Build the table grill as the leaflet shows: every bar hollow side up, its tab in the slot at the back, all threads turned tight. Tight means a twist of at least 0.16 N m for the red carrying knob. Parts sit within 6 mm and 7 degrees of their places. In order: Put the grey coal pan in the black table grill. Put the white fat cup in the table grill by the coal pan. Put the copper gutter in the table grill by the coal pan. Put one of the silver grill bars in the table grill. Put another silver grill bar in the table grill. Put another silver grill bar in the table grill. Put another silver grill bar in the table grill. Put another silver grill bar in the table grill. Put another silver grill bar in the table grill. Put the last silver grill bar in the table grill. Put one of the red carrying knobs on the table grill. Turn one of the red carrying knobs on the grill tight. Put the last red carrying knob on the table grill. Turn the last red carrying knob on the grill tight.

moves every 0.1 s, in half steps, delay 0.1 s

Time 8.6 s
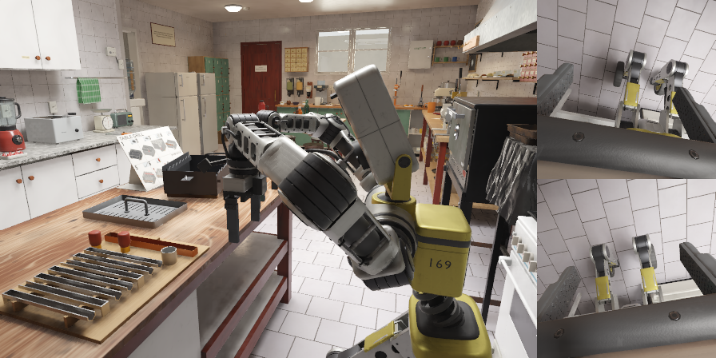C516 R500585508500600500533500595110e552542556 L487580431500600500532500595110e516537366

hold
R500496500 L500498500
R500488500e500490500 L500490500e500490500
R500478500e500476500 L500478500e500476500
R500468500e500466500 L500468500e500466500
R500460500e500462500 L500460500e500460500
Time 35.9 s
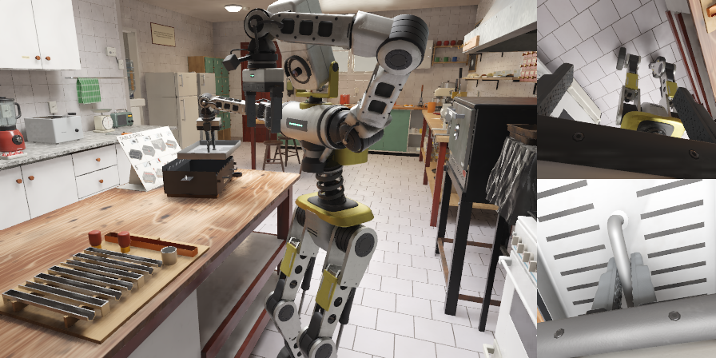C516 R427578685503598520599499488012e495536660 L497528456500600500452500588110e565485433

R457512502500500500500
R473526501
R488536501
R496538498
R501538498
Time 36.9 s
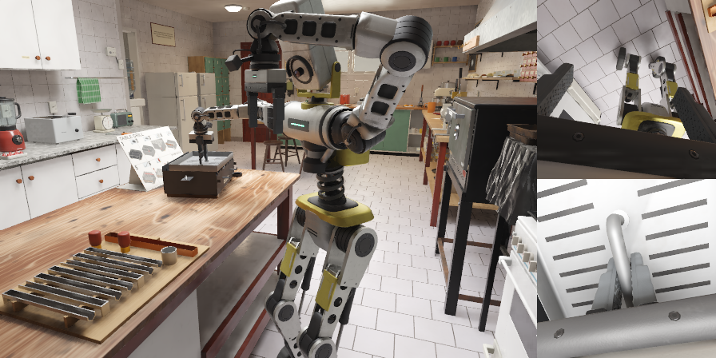C516 R420595684503598520599500488012e488536659 L498529455500600500452499588110e565486433

R493504506499500502500 L495498506
hold
hold
L501500498
hold
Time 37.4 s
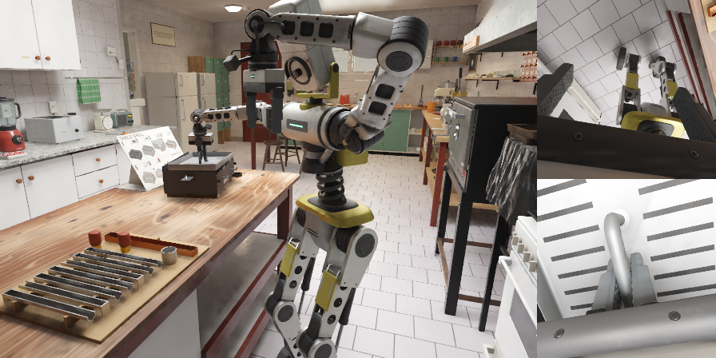C516 R419596685502598520599501488012e488536659 L497529456500600500452500588110e565486434

R501496498
R500486500
R499476502502498501500
R493472506505498503500
R490476508507498503500
R490484507505500503500
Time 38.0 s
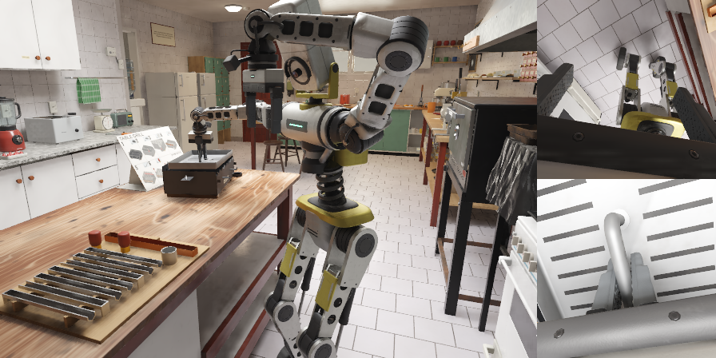C516 R418593686501598521599501489012e488535659 L497529456500600500452500588110e565486434

hold
hold
R502494496
R502506496499500502500
R502518496
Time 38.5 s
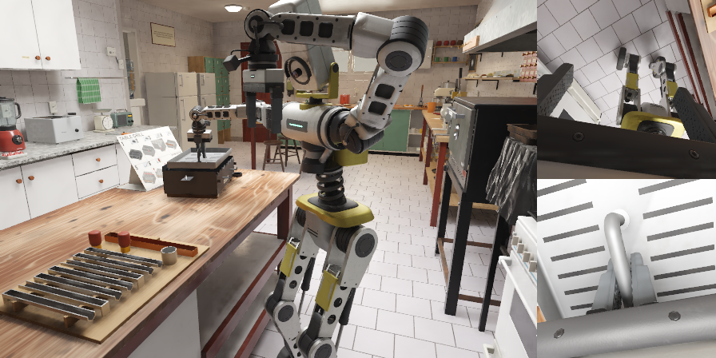C516 R417592687500597524599503489012e487535658 L497529456500600500452500588110e565486434

R503526499
R501528498
R501538498
R501546498502500501500
R503554499
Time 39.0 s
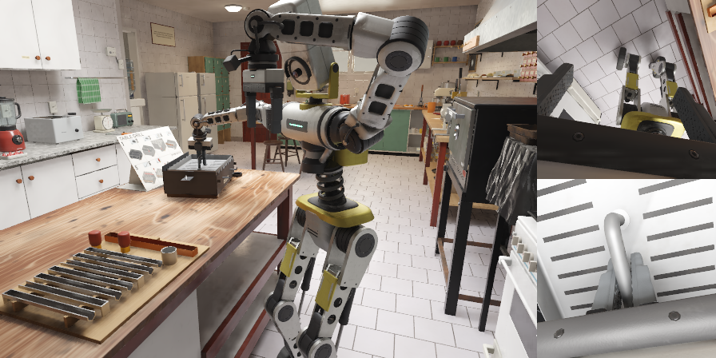C516 R417605687499597524599504489012e486535658 L497529456500600500452500588110e565486434

R501558498
R501552498
R501542498
R503534499
R503526499
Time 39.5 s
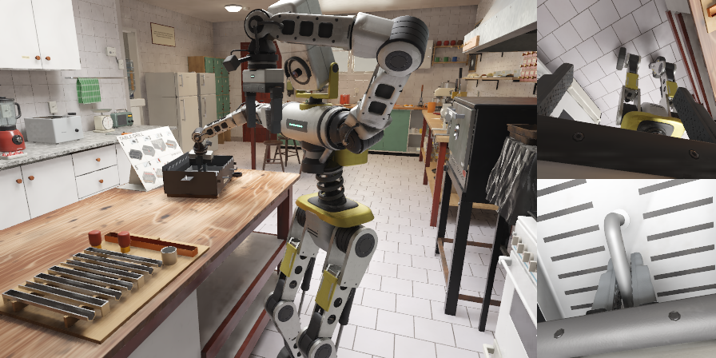C516 R417620687499597524599504489012e481536656 L497529456500600500452500588110e565486434

R500510500
R500498500
hold
hold
R501500498500500500540
hold
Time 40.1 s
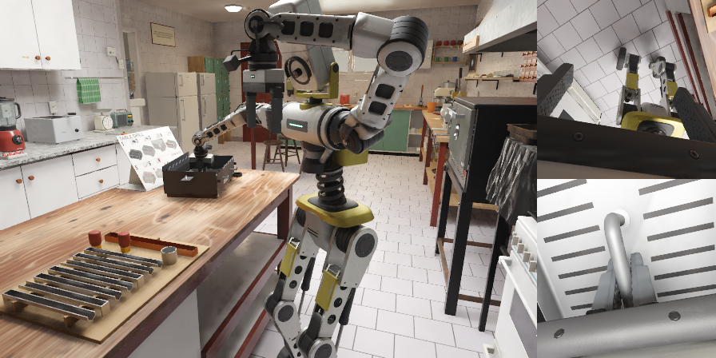C516 R417622687499597524599504489016e480536656 L497529456500600500452500588110e565486434

L500500500
hold
R502482501
R500444500e527502508
R500408500e540502514
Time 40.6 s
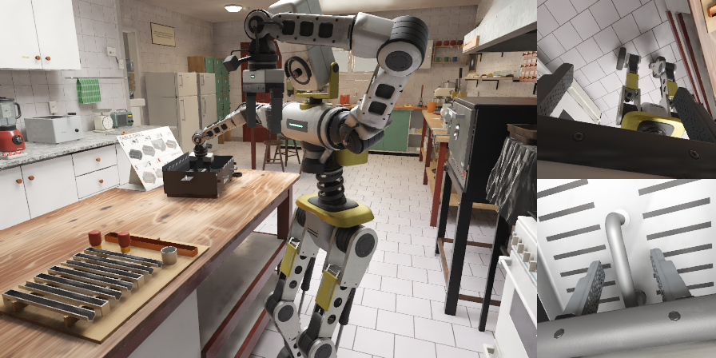C516 R417616687499597524599504489052e483536657 L497529456500600500452500588110e565486434

R500384500
R502378492
R501382474498502499500
R503414442498506499508
R506466401498512499500e507502503
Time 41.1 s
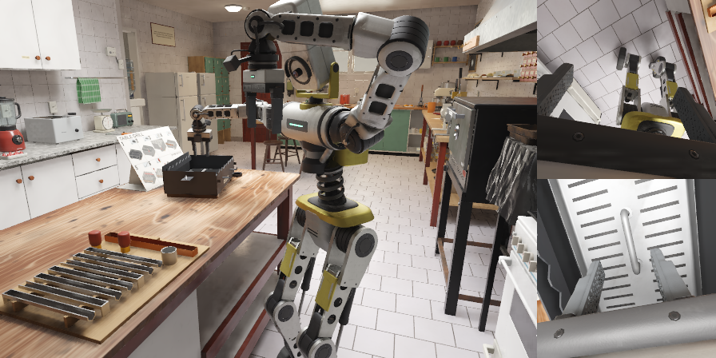C516 R417587680499597523599504487060e490535659 L497529456500600500452500588110e565486434

R507502375496514498500e501506503
R507514366494514499500e492504498
R508518365494514499500e482500496
R509520365494516499500e471500491
R508520365494516499500e461500489
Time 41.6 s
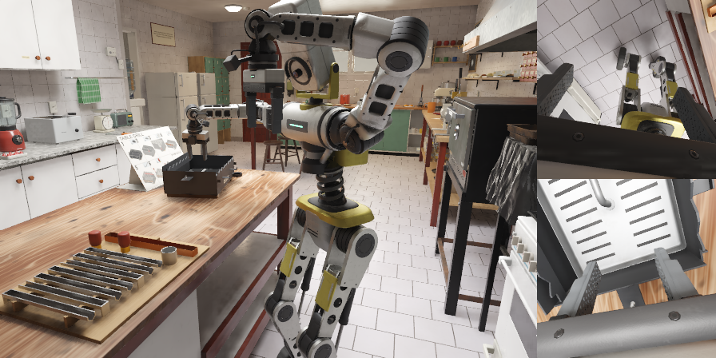C516 R419589646501598519596504474060e487535658 L497529456500600500452500588110e565486434

R507520366494514499500e453500483
R508520365494514499500
R509518367496514500500
R509516367496514500500
R506516368495514502500
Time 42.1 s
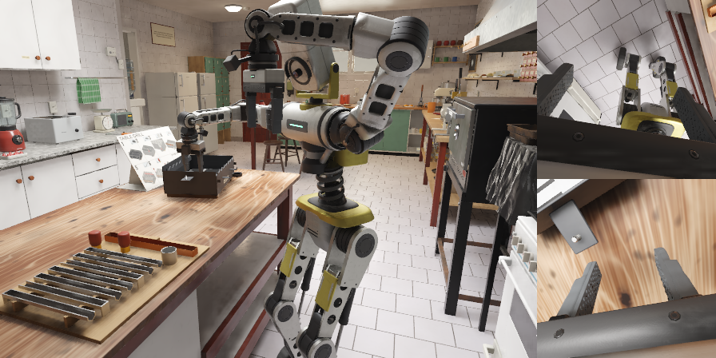C516 R422594610503599515592503461060e472536652 L497529456500600500452500588110e565486434

R506518368493514501500e423502451
R506518368494514499500e421500441
R506516368495514502500e423502429
R506516368495514502500e426502422
R508518369495514502500
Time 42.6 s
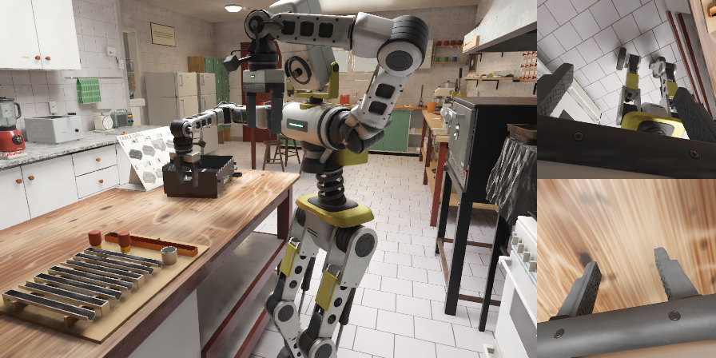C516 R423599574503599510586502449060e451536634 L497529456500600500452500588110e565486434

R506516368495514502500
R505516370495514502500
R505516370495514502500
R505516370497514503500
R506516368496514505500
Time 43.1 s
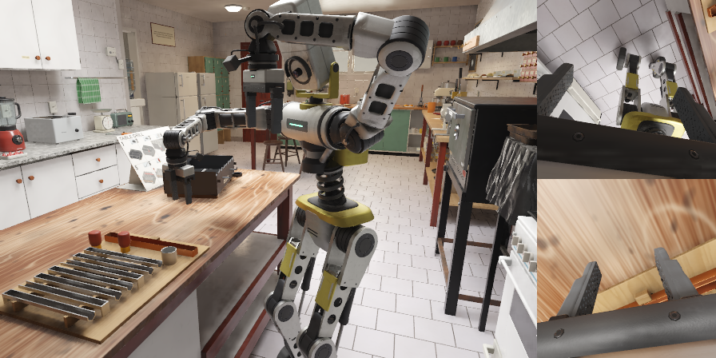C516 R425603542503600506579501439060e439539612 L497529456500600500452500588110e565486434

R506516368494514504500e483510384
R505516370494514504500e493508382
R504516372496514505500
R504516372497512503500
R506514384497512503500
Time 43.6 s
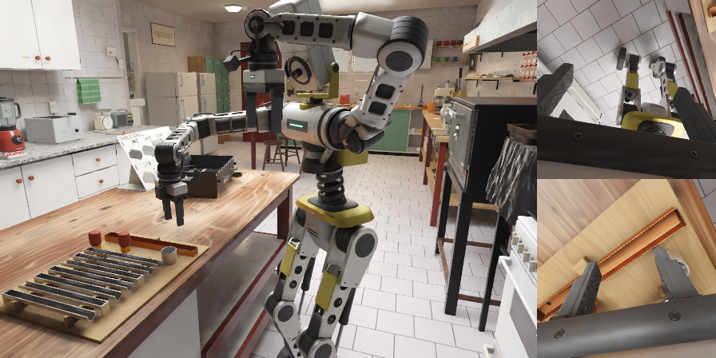C516 R427607506501600503571501429060e435542579 L497529456500600500452500588110e565486434

R503512402497510503500
R501508436497506503500
R497504472
hold
hold
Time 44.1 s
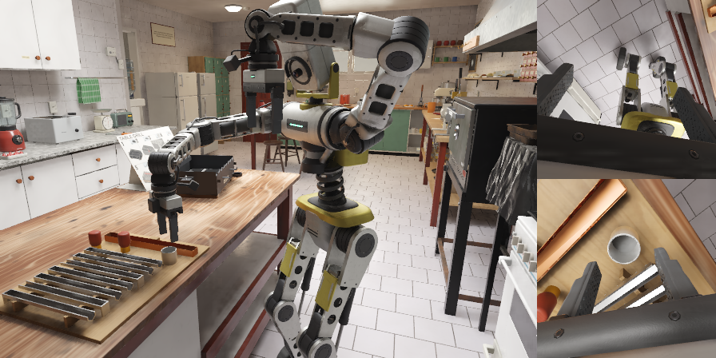C516 R428610488500600501566501425060e441545558 L497529456500600500452500588110e565486434

R499500502
hold
hold
R499500502
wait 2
R497532503
R495562502497500501500
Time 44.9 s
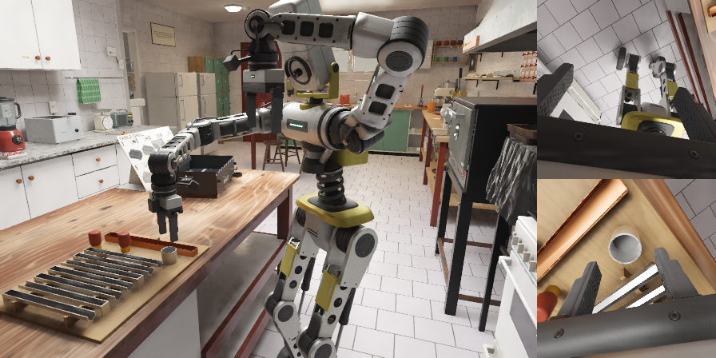C516 R428610488499600500566501425060e441546558 L497529456500600500452500588110e565486434

R497570501
R500556500
R502534501
R499512502500500500460
R500500500500500500460
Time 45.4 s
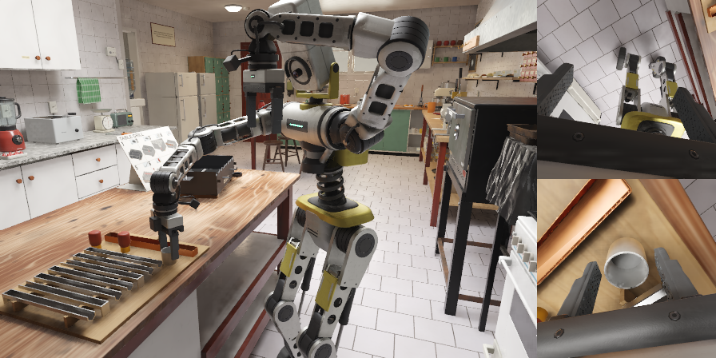C516 R427624489499600500566500425055e443552557 L497529456500600500452500588110e565486434

R500498500500500500460
R500498500500500500490
R498494499500500500490
R498462499500500500490
R501426503
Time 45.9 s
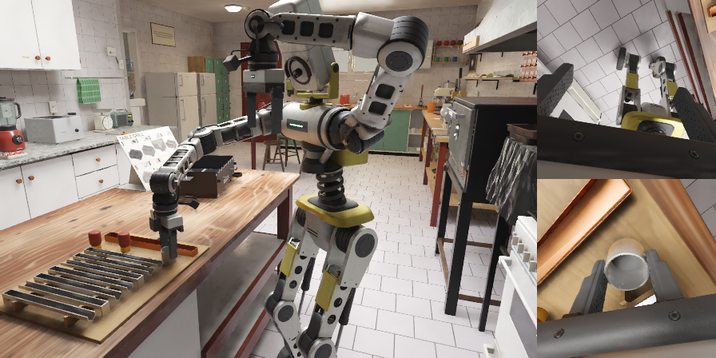C516 R427623489499600500566500425043e443552557 L497529456500600500452500588110e565486434

R502400519500502500500
R503392541500504500500
R507414576500508500500
R510444606501512498500
R511470624501514498500
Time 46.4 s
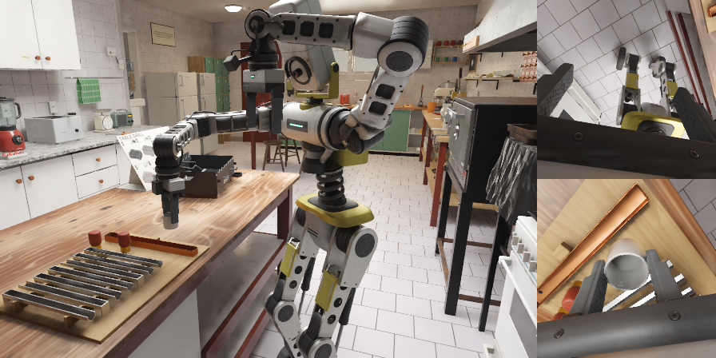C516 R428598504498600499562500421043e435539576 L497529456500600500452500588110e565486434

R513486629501514498500
R515494630501514498500
R514494632501514498500
R512494631501514498500
R512494631501514498500e545490622
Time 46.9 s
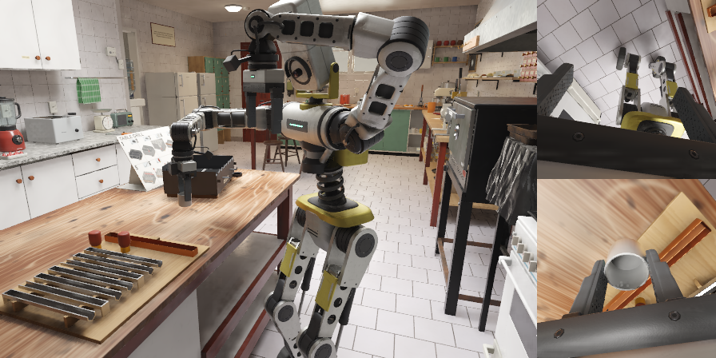C516 R431595539499600499551500414043e439537611 L497529456500600500452500588110e565486434

R514494632503514499500e557490619
R514494632503514499500e570490616
R514494632501514498500
R515494630501514498500
R515494630501514498500
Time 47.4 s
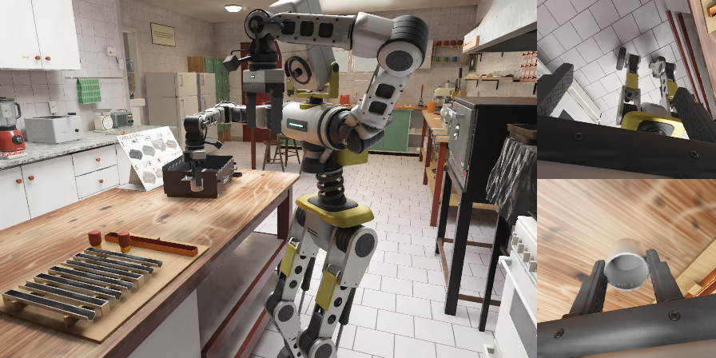C516 R435593574499600499540500408043e459535643 L497529456500600500452500588110e565486433

R515492630501514498500
R517492629500514500500
R520494628502514501500
R520494628503514499500e618500539
R520492628501514498500e611504527
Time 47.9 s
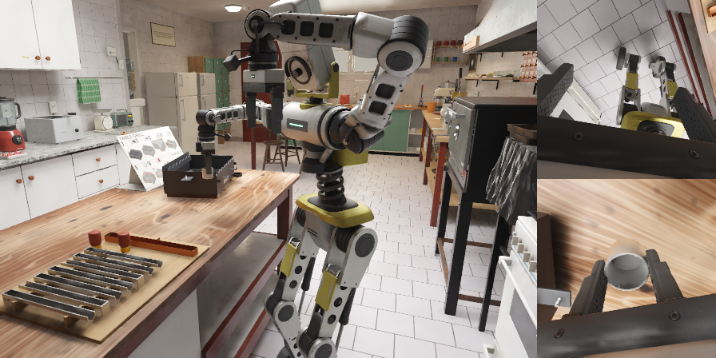C516 R439591609499600499527500404043e492534660 L497529456500600500452500588110e565486434

R523492627500514500500e606506514
R524492628500514500500e596502507
R524492628502514501500e581500500
R523492625502514501500e566500495
R525492626503514499500e551500495
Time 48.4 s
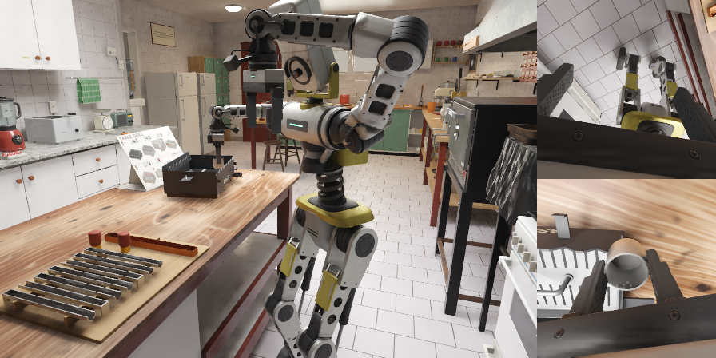C516 R446589644499600499514499401043e517535661 L497529456500600500452500588110e565486434

R524492628501514498500e537498495
R524492628500514500500e526498497
R524492628502514501500e514498498
R524492628503514499500e500496500
R523492627503514499500e488496503
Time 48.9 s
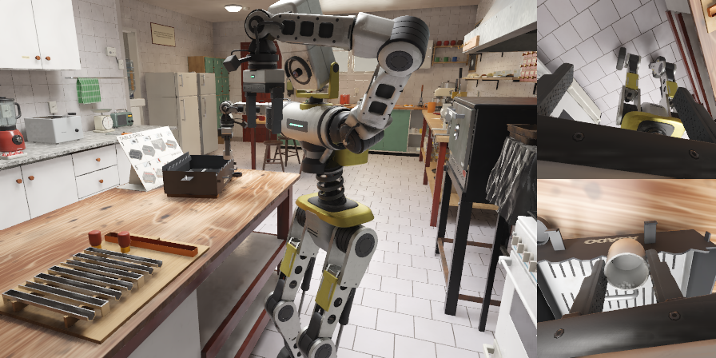C516 R452587675499600499502499400043e523535660 L497529456500600500452500588110e565486434

R521494626502512501500
R522502625502512501500
R519528615502512501500
R516558598503512499500
R509574561
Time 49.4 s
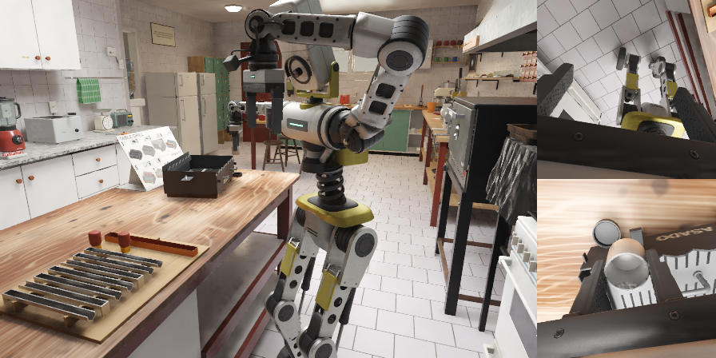C516 R459592710499600498489498401043e512536662 L497529456500600500452500588110e565485433

R503572528503502499500e477534498
R498544508
hold
R496500500
hold
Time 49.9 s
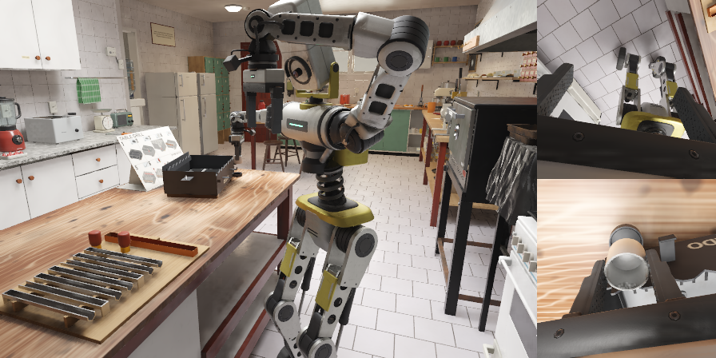C516 R459602714499600500488500401043e508540661 L497529456500600500452500588110e565486434

hold
R497520501
R494542504
R492550503501500503500
R492548503
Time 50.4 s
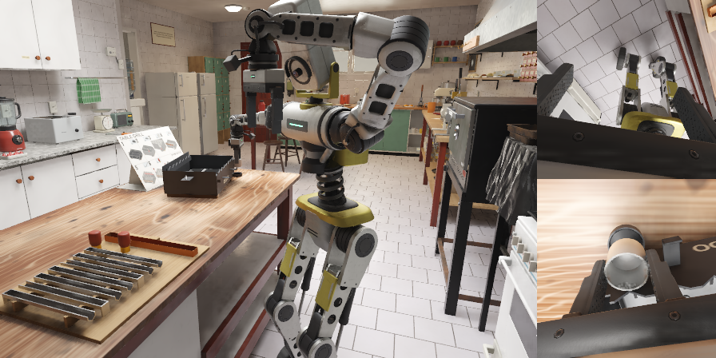C516 R458609714499600500488500401043e506543661 L497529456500600500452500588110e565486434

R497540503
R497532501
R500528500
R500524500
R500514500
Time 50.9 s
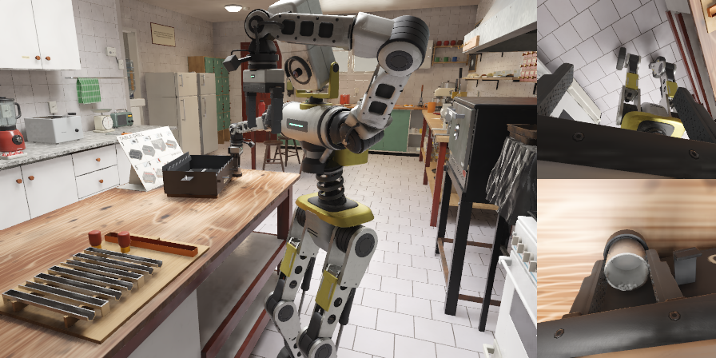C516 R458618715498600500488500401043e503547660 L497529456500600500452500588110e565486434

hold
hold
R500500500500500500510
hold
hold
hold
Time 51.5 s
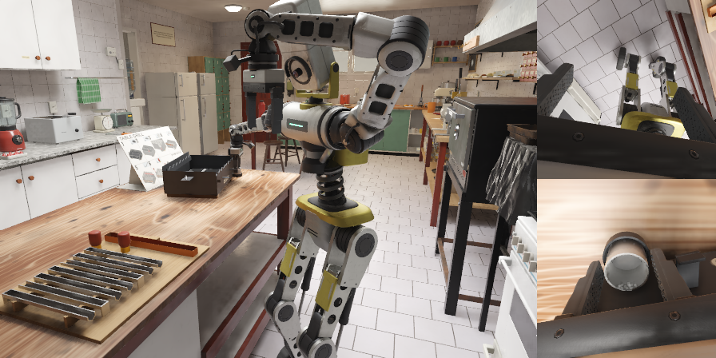C516 R458619715499600500488500401053e503547660 L497529456500600500452500588110e565486434

R500480500
R500444500
R500408500e522464504
R499384497e520458505
R494392475500496500500
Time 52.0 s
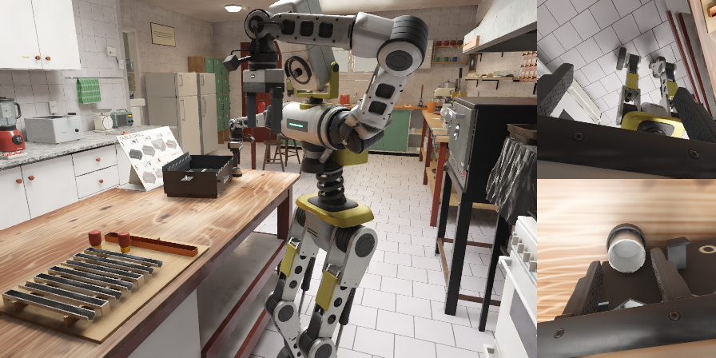C516 R457604715498600500488500401053e507540661 L497529456500600500452500588110e565485434

R483424433500488500500
R475460398499480497500
R470488380499476497500
R467506372498474499500e529506496
R468512370498474499500e516510499
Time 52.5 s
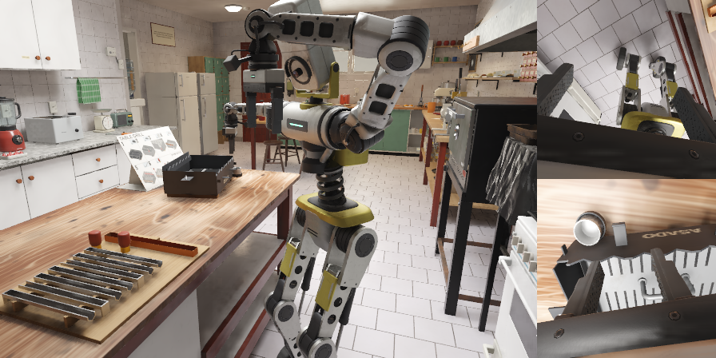C516 R452590695499600501501501400053e517535661 L497529456500600500452500588110e565485434

R468512370498476499500e503508499
R468510370498476499500e488502501
R466510369497474501500e477500502
R466512369497474501500e463504503
R468512370498474499500e448502502
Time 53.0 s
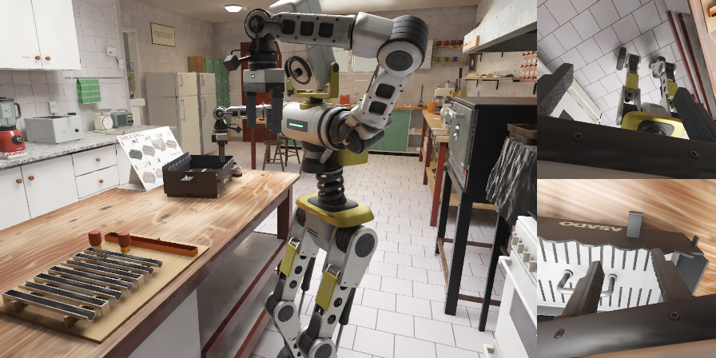C516 R443593657499600500527501404053e514536661 L497529456500600500452500588110e565486434

R468510370498474499500e436500501
R468510370498474499500e424498498
R467510372500474500500e416500492
R467510372500476500500e406502485
R467508372498476499500
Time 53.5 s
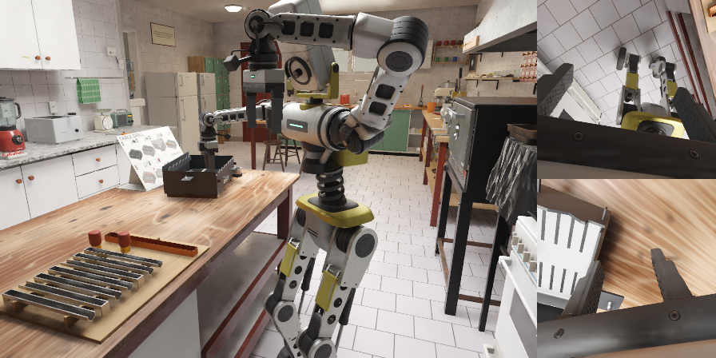C516 R434596622499600501549501413053e492536660 L497529456500600500452500588110e565486434

R468508375498474499500
R468510375499474502500
R467510372499476502500
R467508372500476500500
R469508373498474499500
